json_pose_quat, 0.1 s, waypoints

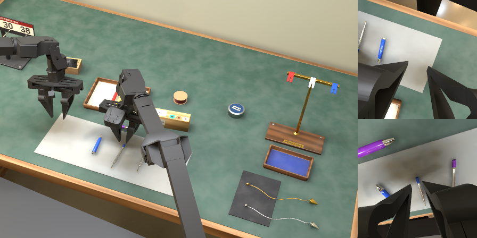R 442 -71 30, -26 -1 -97, 7 -100 -1, 20. L 404 113 85, -25 -17 -95, -17 98 -13, 34. Camera -502 -581 1220, 66 24 -72, 40 -91 6
{"right": {"position": [0.442, -0.071, 0.030], "rotation": [0.001, 0.991, 0.036, -0.132], "gripper": 0.020}, "left": {"position": [0.404, 0.113, 0.085], "rotation": [0.134, 0.076, -0.985, 0.074], "gripper": 0.034}}

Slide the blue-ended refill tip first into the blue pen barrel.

{"right": {"position": [0.442, -0.073, 0.015], "rotation": [0.003, 0.990, 0.034, -0.134]}, "left": {"position": [0.404, 0.113, 0.084], "rotation": [0.133, 0.076, -0.985, 0.074]}}
